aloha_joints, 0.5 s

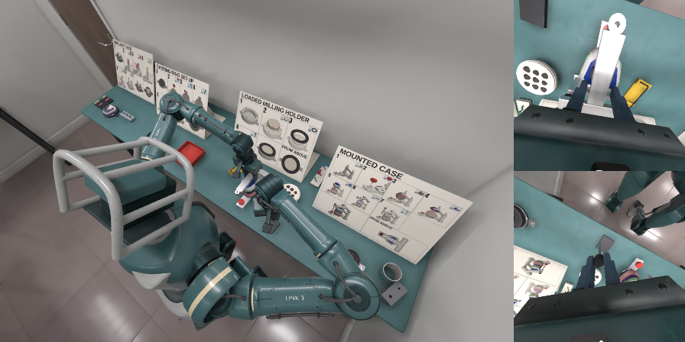R joints 109 47 -85 131 -68 95 -145, 307 -145 207, 1 0 -100, -77 63 0, 16. L joints 110 29 -108 112 104 -76 89, 395 81 122, 0 -1 -100, -18 98 -1, 42. Torso joints 380. Base. Camera 122 -375 947, 31 46 -83, 72 -69 -11
[1.923, 0.511, -1.887, 1.950, 1.810, -1.330, 1.546, 0.38, 1.898, 0.819, -1.484, 2.283, -1.192, 1.661, -2.535, 0.15, 0.380, 0.000, 0.000, 0.000]

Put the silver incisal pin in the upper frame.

[1.960, 0.549, -1.858, 1.956, 1.853, -1.375, 1.518, 0.74, 1.918, 0.687, -1.473, 2.224, -1.167, 1.650, -2.468, 0.06, 0.380, 0.000, 0.000, 0.000]
